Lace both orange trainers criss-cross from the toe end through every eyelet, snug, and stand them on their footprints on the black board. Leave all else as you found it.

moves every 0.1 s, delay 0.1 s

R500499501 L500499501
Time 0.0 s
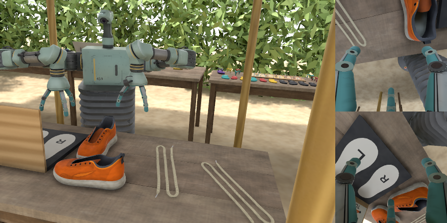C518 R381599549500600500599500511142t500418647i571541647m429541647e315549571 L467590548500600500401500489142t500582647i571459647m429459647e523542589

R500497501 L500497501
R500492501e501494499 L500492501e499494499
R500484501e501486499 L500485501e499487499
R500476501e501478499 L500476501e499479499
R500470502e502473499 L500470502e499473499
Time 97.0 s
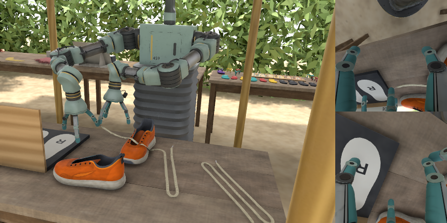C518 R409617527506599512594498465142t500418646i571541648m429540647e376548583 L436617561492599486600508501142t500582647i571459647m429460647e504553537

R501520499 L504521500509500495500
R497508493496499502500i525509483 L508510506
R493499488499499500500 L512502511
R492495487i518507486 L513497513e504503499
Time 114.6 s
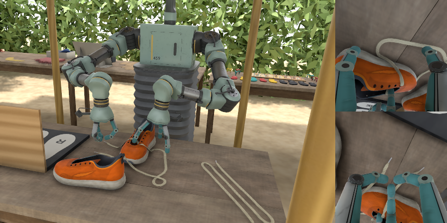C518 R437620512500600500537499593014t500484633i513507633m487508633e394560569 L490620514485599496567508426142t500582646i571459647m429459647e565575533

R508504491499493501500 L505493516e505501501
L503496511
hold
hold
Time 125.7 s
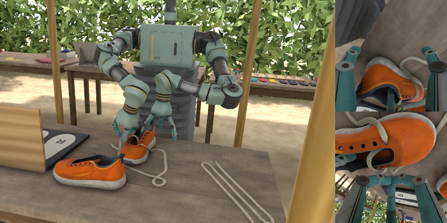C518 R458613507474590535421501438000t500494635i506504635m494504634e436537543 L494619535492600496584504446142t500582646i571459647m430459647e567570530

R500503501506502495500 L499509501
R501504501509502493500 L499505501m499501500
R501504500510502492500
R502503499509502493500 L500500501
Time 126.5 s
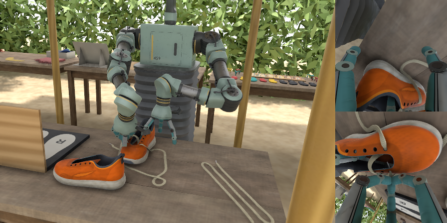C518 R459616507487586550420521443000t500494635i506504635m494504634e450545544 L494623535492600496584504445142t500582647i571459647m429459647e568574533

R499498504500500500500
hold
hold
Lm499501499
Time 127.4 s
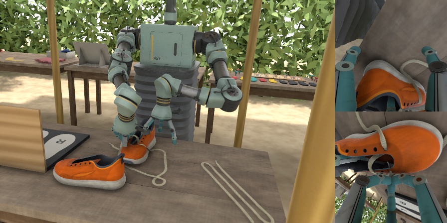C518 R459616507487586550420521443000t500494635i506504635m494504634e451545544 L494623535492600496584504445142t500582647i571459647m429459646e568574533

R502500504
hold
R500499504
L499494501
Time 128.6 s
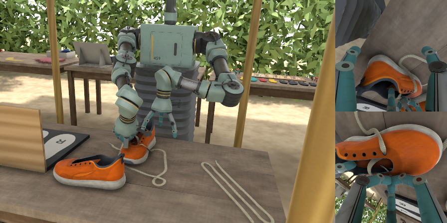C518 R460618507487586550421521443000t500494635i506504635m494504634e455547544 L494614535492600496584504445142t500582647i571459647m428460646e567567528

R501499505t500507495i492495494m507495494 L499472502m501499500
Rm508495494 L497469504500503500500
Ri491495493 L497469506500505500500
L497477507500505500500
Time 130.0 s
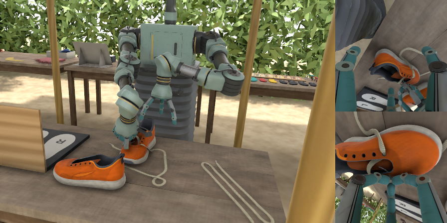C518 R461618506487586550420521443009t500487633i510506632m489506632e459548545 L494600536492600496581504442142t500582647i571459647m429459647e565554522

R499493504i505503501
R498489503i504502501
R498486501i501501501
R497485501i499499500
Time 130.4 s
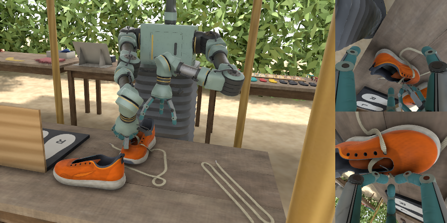C518 R461616506487586550420521443016t500485633i515509633m487508633e459547545 L494600536492600496581504442142t500582647i571459647m429459647e565554522

R495479502i498499500e481491495
R492472503e462486494
R489464504
R487461505
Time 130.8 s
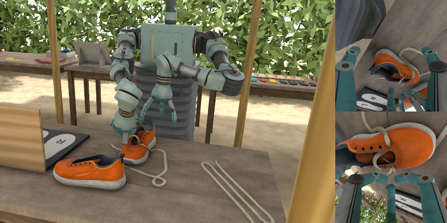C518 R459609505487586550420521443015t500484633i513508633m487508633e453544543 L494600536492600496581504442142t500582647i571459647m429459647e565554522

R490470506
R495482505
hold
hold
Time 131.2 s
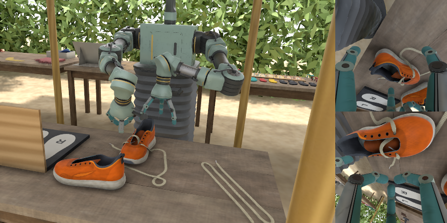C518 R456601506487586550421521443015t500484633i513508633m487508633e440537543 L493600537492600496581504442142t500582647i571459647m429459647e565554522

hold
hold
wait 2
R499498504
hold
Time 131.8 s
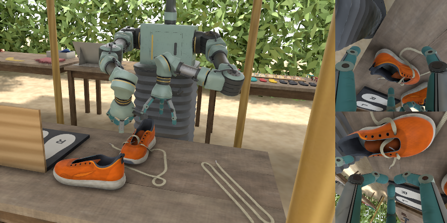C518 R456601506487586550420521443015t500484633i513508633m487508633e441537543 L494600536492600496581504442142t500582647i571459647m429459647e565554522

hold
hold
Rt500498500i502501500m498501500
Rt500490500i509505500m491505500
Rt500483501i516509502m484509502
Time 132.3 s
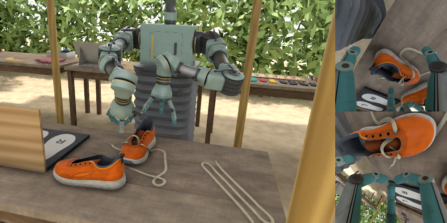C518 R456600506487586550421521443016t500484633i514508633m486508633e440537543 L494600536492600496581504442142t500582647i571459647m429459647e565554522

Rt500482507i521512512m479512512
Rt500475513i523513513m477513513
Rt500475511i523513509m477513509
Rt500472505i523513503m476513503
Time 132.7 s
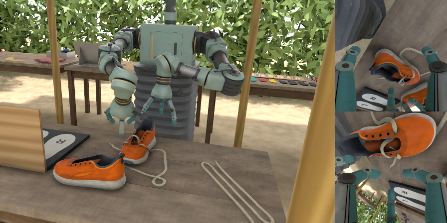C518 R456600506487586550420521443064t500461641i535521643m465521643e440537543 L494600537492600496581504442142t500582647i571459647m429459647e565554522

Rt500474502i524514501m476514501
Rt500476500i521512500m478513500
Ri514508500
Rt500492499 L500499500
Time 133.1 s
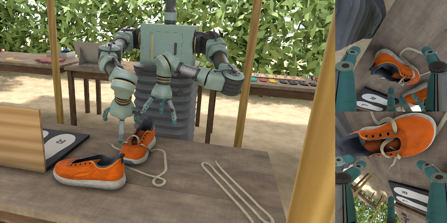C518 R456600506487586550420521443134t500426647i565537647m435538647e440537543 L494600537492600496581504442142t500582647i571459647m429459647e565554522

R496498508499494497500t500496499 L506499492501500501500
R491497516498486494500t500498500 L514499481502499502500
R486496522497479491500 L522499471503498503500
R486495528496473490500 L525500461503497504500
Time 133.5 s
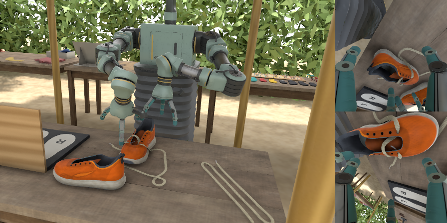C518 R455600508486586548424522438142t500417646i571541647m428541647e435537543 L495600534491600497581506442142t500582647i571459647m429459647e567555523

R487495533496468489500t500501500 L526500453503497505500e533512514
R495495538496464489500 L522500445503497505500e522512511
R504496539497462490500e469506512 L514500441504497505500
R516497536498461491500 L500501441504497505500
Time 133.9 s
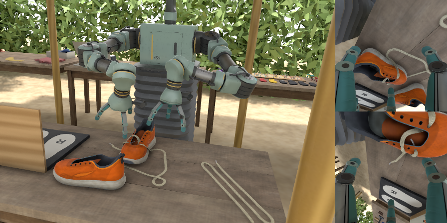C518 R451599517482591538453526415142t500418647i571541647m428541647e416538548 L503601519486599501582512445142t500582647i571459647m429459647e579558527

R524498530498461492500 L485500443504496506500
R531499524499461493500 L470501449504496506500
R534500520499461495500e519507494 L458500456504496505500
R537500516499461496500e525506492 L449500464504497505500
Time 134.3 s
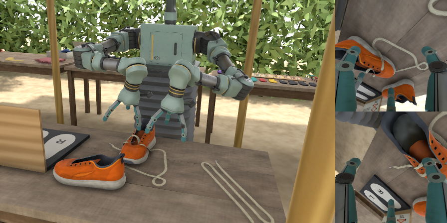C518 R458599527476594525498525403142t500418647i571541647m428541647e413540550 L500601499480598507584521449142t500582647i571459647m429459647e573559526

R538500514500461498500e530501490 L444499470503497505500
R539501512500461499500e534502490 L441500476503497505500
R538502510501461500500e536504491 L440500481503497505500
R528511507501471500500e527517497 L454510488502498504500
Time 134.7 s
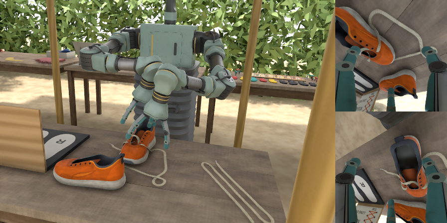C518 R471600531470595512543524413142t500418647i571541647m428541647e422540547 L482602488474596511584528454142t500582647i571459647m429459647e553558523

R514524504e516529503 L472522496
R502535501500495500500e505539509 L489534501
R498539500e501542512 L495538504499499500500
R498531500e500536512 L498531504
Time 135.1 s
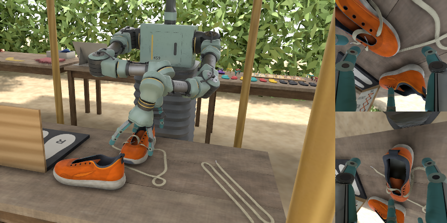C518 R478606532468595505563525427142t500418647i571541647m428541647e429547547 L470608485470595513584532456142t500582647i571459647m429459647e539559525

R498521501e500524509 L498520503
R499511501e500514506 L499511502
R499508502e500510504 L499508502
R499508502e500511504 L499507502
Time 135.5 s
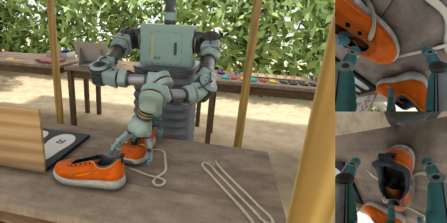C518 R477615532468595505563525427142t500418647i571541647m428541647e429556550 L469617485470595513584532456142t500582647i571459647m429459647e538563527

R499508502e500511504 L499507502500500500500
R498507501e500510504 L498506502
R497506501e499509504 L498506502
R496506502m501499500e498509505 L497505503
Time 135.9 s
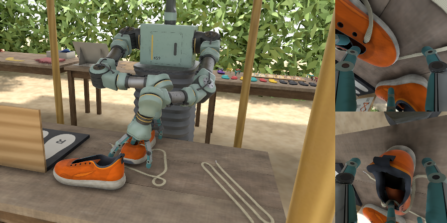C518 R477618532468595505563525427142t500418647i571541647m428541647e429559551 L469620485470595513584532456142t500582647i571459647m429459647e537564528

R496506503 L497505503
R496504502 L497503503
R498502502 L498501502
hold
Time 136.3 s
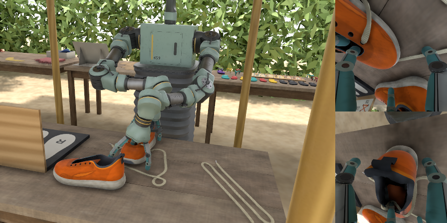C518 R476620533468595504564525427142t500418647i571541647m428542646e428561552 L468623486470595513584532456142t500582647i572459647m429459647e535565528

Rm502498501
Rm503498501
Li499499500
R499499501500500499500 L501498501499500499500
R500499500500500498500 L501497501499500497500
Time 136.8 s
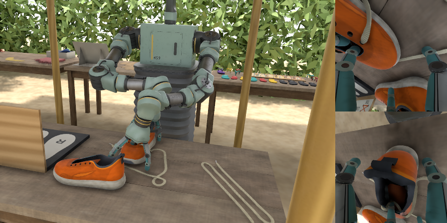C518 R475621533468595504564525427142t500418647i571541647m428542646e428562552 L468623486470595513584532456142t500582647i572459646m429459647e535565529

R500499499499500496500m504498502 L502495501499500496500i498499500
R500499499499500496500m504498502 L501494501498500496500i498500500
R500498499499500495500 L502494500498500496500
R501498499499500495500 L502494500498500495500
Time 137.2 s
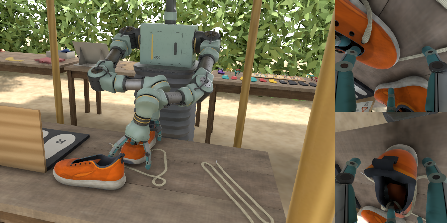C518 R475621532471596503564521427142t500418647i571541647m429540646e426563553 L468622486474596512585528455142t500582647i571459646m429459647e534564528

R501498498500500495500 L502494500499500495500
R501498498500500495500 L501494500499500495500i500500501
R501499497499500495500 L501494500499500496500
R502499497499500495500m502502501 L501493500499500495500
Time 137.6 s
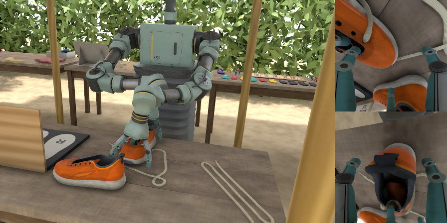C518 R476620531477597501565517426142t500418647i571541647m430538647e424564555 L469621485480597510586523455142t500582647i571459647m429459647e533562528

R502499497499499495500m501504500 L501494501498500495500
R502498497499499495500m500505500 L501493501498500495500
R502496498m500506499 L501494501
R502494499m500507499 L501493501
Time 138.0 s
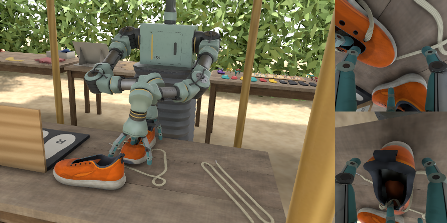C518 R476620530482598500566512426142t500418647i571541647m430537648e423567556 L469619485485599508587517454142t500582647i571459647m429459647e531560527

R502491500 L501493501
R501490501m500506499e500497498 L502492501
R501488502m501504499 L501491501
R500486503 L501490502
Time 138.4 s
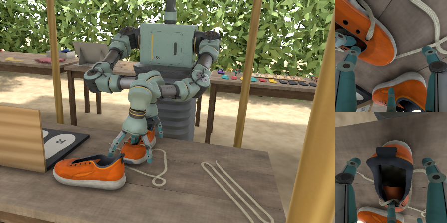C518 R477618530483599499566511426142t500418647i571541647m429544647e422566556 L469617484486599508587516454142t500582647i571459647m429459647e530559527

R500483504m500499500 L501490502
R500483505m499497500 L501490502i500500499
R500487504m499497500 L501492502
hold
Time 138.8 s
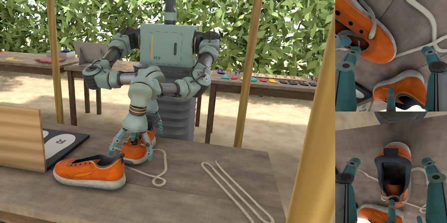C518 R477613531483599499567511426142t500418647i571541647m430543647e421562554 L469614484486599508587516454142t500582647i570459647m429459647e531558526

R500496502 Li501500500
hold
R500498501
hold
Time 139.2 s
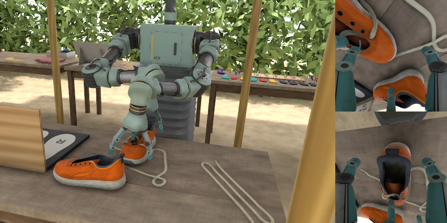C518 R476612531483599500567511426142t500418647i571541647m429542647e420560554 L469614485486599508587516454142t500582647i571459647m429459647e531558526

hold
R501499500
R501499499 L501498502
R502499499
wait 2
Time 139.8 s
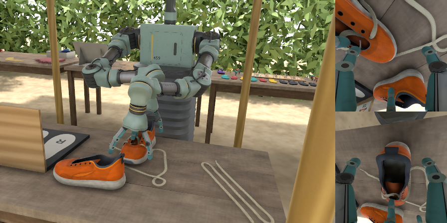C518 R477612530483599500567511426142t500418647i571541647m429542647e421560553 L469614485486599508587516454142t500582647i571459647m429459647e531558526

hold
R500499501
R500502501501500502500 L501502501501500502500
R499505501501500504500 L502506501501500504500
R499508500502500506500 L503510500502500506500
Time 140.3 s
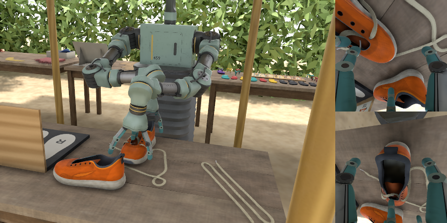C518 R477612530482598500566512426142t500418647i571541647m429542647e421560553 L469614485485598508587517454142t500582647i571459647m429459647e532558526

R499508500502500507500 L503511500502500507500
R500508500501500506500 L503509501502500506500
R500507501501500505500 L502508501501500505500
R500506501 L501507502
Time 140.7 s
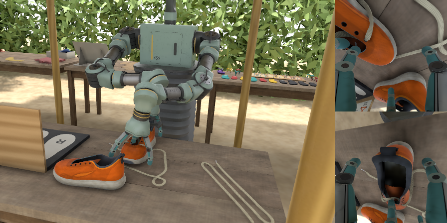C518 R476615530475597502565519427142t500418647i571541647m429542647e424559552 L470618484478597511586525455142t500582647i571459647m429459647e534561527

R499505501501501503500e505507502 L500507502500500503500
R499505501 L499505502
R499505501500500502500 L499504502501499502500
R499505501500500502500 L498503502501500502500
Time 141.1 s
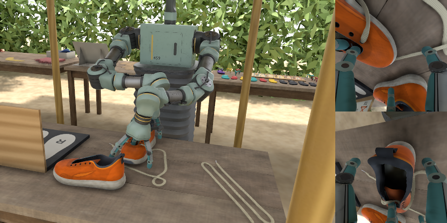C518 R476618530472596504564521426142t500418647i571541647m429542646e426561552 L470621484475596511585528455142t500582647i571459647m429459647e535563528

R499505501m500499500 L498503503
R499505501 L497502503500500502500
R498505501501500501500 L498502503
R498505501501500502500m499500500 L497502503
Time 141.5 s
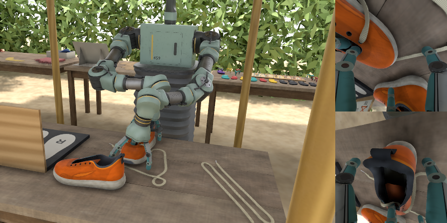C518 R476620530471595503564522426142t500418647i571541647m429541646e427562552 L469622485473595512584530456142t500582647i571459647m429459647e534563528

R498505501 L497502503500500501500
hold
hold
Li499499500
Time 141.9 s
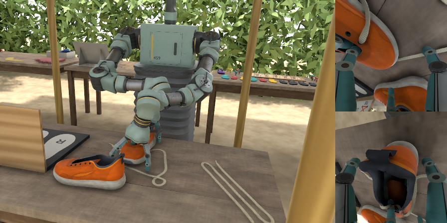C518 R475621530469595504564524427142t500418647i571541647m428541646e428563553 L468623485472595513584531456142t500582647i571460647m429459647e534564528

hold
Rm501500501
Rm502500501
R499500501501500501500 L500500502500499502500
R499501501502500503500e504495497 L499501502500499503500
R498501501502500504500e506492495 L500501502501499504500i499498500
R499501501502501504500 L499501502501500504500
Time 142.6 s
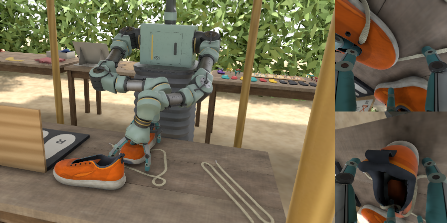C518 R475621530467594504563525427142t500418647i571541647m428541647e429562552 L468623485470595513584533456142t500582647i571460646m429459647e534564529

R498501501502501503500m503500501 L499501503501500504500
R498501501502501503500 L499501503
R498501501 L499501503500499502500
hold
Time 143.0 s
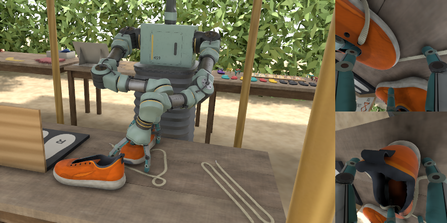C518 R475622530463593505562528427142t500418647i571541647m428542646e430559551 L468623485466593515582537456142t500582646i571459646m429459647e535565529

Rm503499501
hold
Rm504499501 Lt500499501
hold
R500499502501500498500 L500499502500500499500
R500497503500500496500m504498501 L500498501499500498500
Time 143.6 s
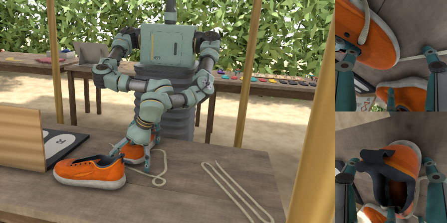C518 R474622530462592505561529427142t500418647i571541647m428542646e431559550 L468623485466593514582537456142t500582647i571459646m429459647e535566529

R501498505500500495500 L500497501499500497500
R501499506500500495500 L500497501499499497500i499500501
Rm505499502
R501499505 Li498501501
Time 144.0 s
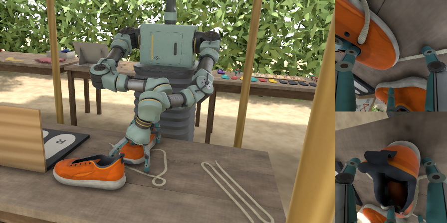C518 R475621530466594504563526426142t500418647i571541647m427541645e429560551 L468623485469594514583534456142t500582647i572458646m429459647e534565529

Rm507498503
hold
Rm508498504
Rm508498504 Li498500501
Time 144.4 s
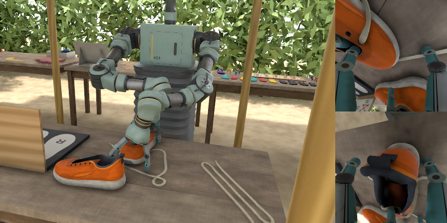C518 R475621531467594504563525426142t500418647i571541647m427541645e428560551 L468623485470594514584533456142t500582647i572459646m429459647e534565529

R500500500 L500499503
R500500499m509498503 L500500504i497501501
R499500498 L501501505
R499500498 L501501506
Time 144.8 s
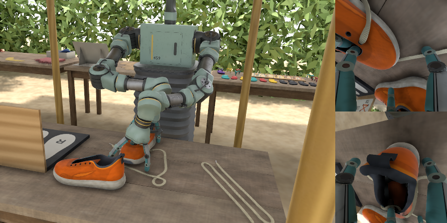C518 R475621531467594504563525426142t500418647i571541647m429541647e428560551 L468623486470594514584533456142t500582647i571459647m429459647e535565529

R499500497 L501501507
R499500497 L501501507
R499501497m504500501 L501501506500500499500i501500500
R499501499500499500500 L501501504501501499500i502500499
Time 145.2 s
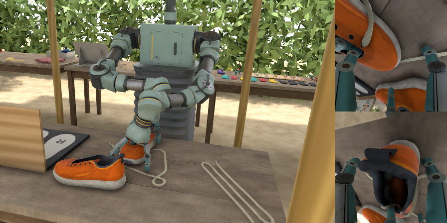C518 R475621530467594504563525426142t500418647i571541647m432539648e428560551 L468623487470594514584533456142t500582647i568459648m429459647e536566529

R499500500499499500500m501502500 L501499503501501498500i503500499
R500499501498499499500m500503500 L501497502501501497500i505500498
R501497501498500496500m499504499 L502496502500500496500i506500498
R503497500498500495500m498504499 L504495501499500494500i507500498
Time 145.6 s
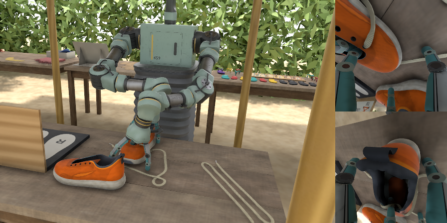C518 R474622529467594502563524426142t500418647i571541647m433538649e428560552 L468624488471595515584532457142t500581647i567459648m429459647e535565529

R504497500498500493500m498505498 L505494501499501494500i507500498
R504497500498499493500m497506498 L506494501498501493500i508501498
R504497500498499493500m497507498 L506494501498501493500
R504497499498499493500m496507498 L506494501498501493500i509501497
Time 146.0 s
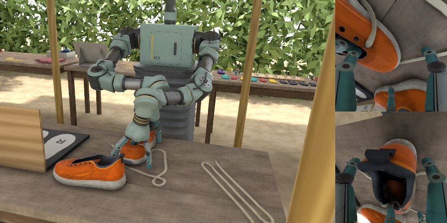C518 R476621529473596499565517426142t500418647i571541647m432538648e425562553 L469622487478596515586527456142t500581647i567459648m429459647e533563528

R504496499498499493500m496507497 L505494501498501493500i510500497
R503494499498499493500m495507497 L505493502498501493500i510500496
R503494499498499493500m495507496 L504492502498501492500i511500496
R503493499498499493500m493507496 L504491503499501493500
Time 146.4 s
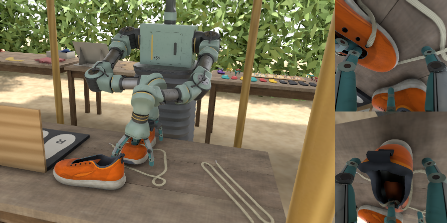C518 R477620529481598496566510426142t500418647i571541647m433540648e423565555 L471621487486598512588518456142t500581647i568460648m429459647e532561528

R503491499498499495500 L504490503499501495500i511498495
R502489500m492506496 L503488503500501497500i512497495
R501487500499500498500 L502487503500501498500i512496494
R501486499m491506495 L502486503i513496494
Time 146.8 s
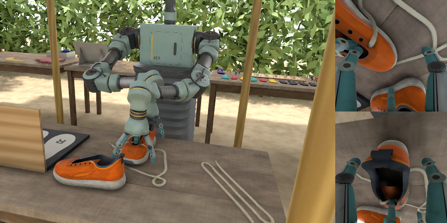C518 R478618529487599494567504426142t500418647i571541647m432541648e420565556 L472618487492599511589512455142t500581647i568462648m429459647e530559527

R500486499m491505495 L502486503500501499500i513495494
R501486499m490505495 L502486503
R502484499m489505495 L503483503i513495493
R504481498m488506495e502489494 L505480503i513495493
